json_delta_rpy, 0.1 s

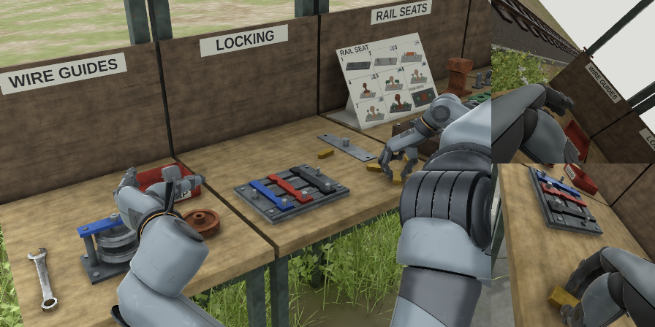R 434 -361 26, 0 0 -100, 86 50 0, 19, tips 17 32 122, 25 67 123, 6 68 123, -13 40 65. L 457 386 308, 48 -87 -11, -87 -49 10, 96, tips 17 13 122, 29 -106 123, 6 -107 125, -18 -107 121. Base. Camera -129 744 663, 66 -61 -44, -70 -71 -6

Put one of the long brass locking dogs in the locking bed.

{"right": {"position": {"x": 0.3, "y": 0.1, "z": -0.9}, "grip": 0.34, "thumb": {"thumb_x": 0.2, "thumb_y": -2.0, "thumb_z": 0.6}}}
